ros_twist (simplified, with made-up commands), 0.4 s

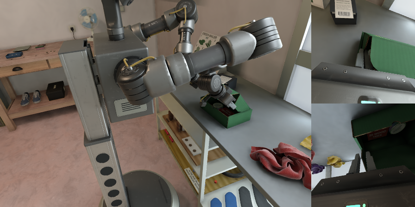R 520 -133 129, 66 8 -75, -9 100 2, 18. L 508 73 128, 71 9 -70, 14 -99 1, 1. Base. Camera -10 -798 654, 20 83 -53, 96 -28 -7

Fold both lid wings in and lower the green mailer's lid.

right_twist: {linear: {x: -0.037, y: -0.062, z: 0.016}, angular: {x: -0.02, y: 0.40, z: -0.01}}
right_gripper: {position: 0.018}
left_twist: {linear: {x: 0.000, y: 0.000, z: 0.000}, angular: {x: 0.00, y: 0.00, z: 0.00}}
left_gripper: {position: 0.000}
cmd_vel: {linear: {x: 0.000, y: 0.000}, angular: {z: 0.000}}
